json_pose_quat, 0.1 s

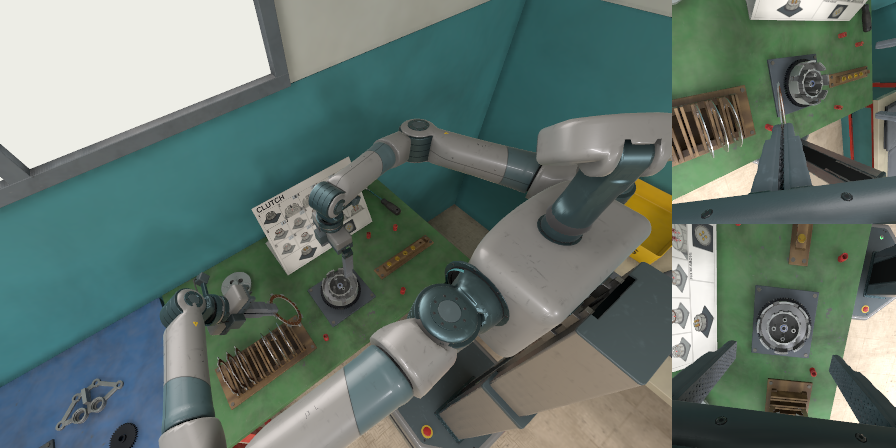R 427 246 264, 0 0 -100, -100 5 0, 122. L 404 481 253, -2 -58 -82, -2 -82 58, 2. Base. Camera -1 473 1065, 53 -30 -80, -57 -82 -8
{"right": {"position": [0.427, 0.246, 0.264], "rotation": [0.000, 0.691, -0.723, -0.002], "gripper": 0.122}, "left": {"position": [0.404, 0.481, 0.253], "rotation": [0.302, 0.953, -0.013, -0.008], "gripper": 0.002}, "base": [0.000, 0.000, 0.000]}

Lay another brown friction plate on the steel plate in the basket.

{"right": {"rotation": [0.001, 0.691, -0.723, -0.002]}, "left": {"position": [0.416, 0.415, 0.242], "rotation": [0.463, 0.886, -0.015, -0.005], "gripper": 0.000}}
